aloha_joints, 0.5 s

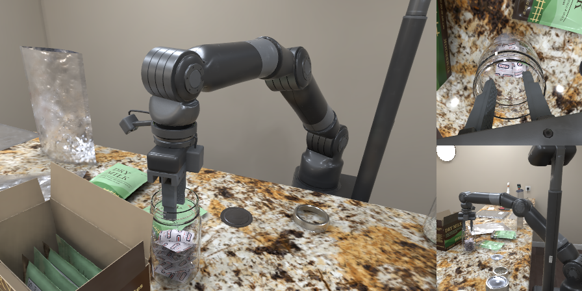R joints -60 46 18 47 -13 89 66, 327 673 157, 0 0 -100, 13 -99 0, 36. Camera 140 1046 453, 27 -88 -40, -95 -32 6
[-1.051, 0.808, 0.315, 0.816, -0.227, 1.547, 1.146, 0.33]

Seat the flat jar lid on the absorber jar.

[-0.994, 0.600, 0.328, 1.056, -0.185, 1.513, 1.147, 0.72]
